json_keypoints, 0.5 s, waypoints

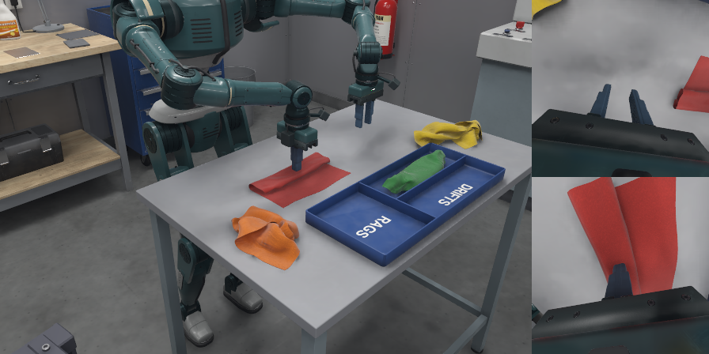R 437 7 31, -1 2 -100, 100 0 -1, 0. L 443 285 83, 1 0 -100, 1 -100 0, 34. Base. Camera 1268 -837 665, -65 57 -49, 67 75 -2
{"right": {"points": [437.5, 4.4, 150.8, 426.8, 6.6, 30.8, 446.8, 6.5, 30.7]}, "left": {"points": [441.3, 285.6, 202.6, 442.7, 258.6, 82.7, 442.4, 312.2, 82.5]}, "base": [0.0, 0.0, 0.000]}

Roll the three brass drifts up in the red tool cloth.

{"right": {"points": [458.4, 4.0, 149.2, 447.9, 6.3, 29.3, 467.9, 6.2, 29.2]}, "left": {"points": [441.6, 285.8, 202.5, 443.0, 258.7, 82.5, 442.6, 312.3, 82.4]}, "base": [0.1, -0.1, 0.000]}
